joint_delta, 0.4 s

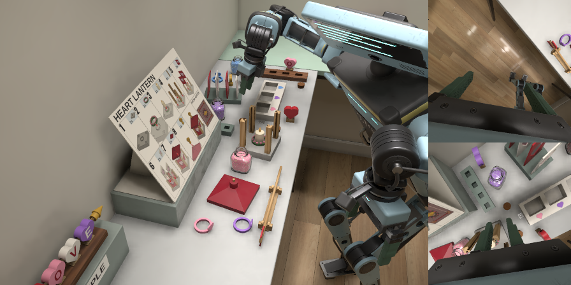R joints 144 62 -91 123 -84 104 -71, 444 -310 184, 14 -17 -97, -75 -67 1, 30. L joints 21 115 31 105 119 -99 26, 419 437 268, 0 0 -100, 0 -100 0, 110. Torso joints 311. Base. Camera 803 856 889, -16 -77 -61, -97 22 -3

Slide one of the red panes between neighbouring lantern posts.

R525572473361504544516500 L502501501498501498499500 T498 B500500500
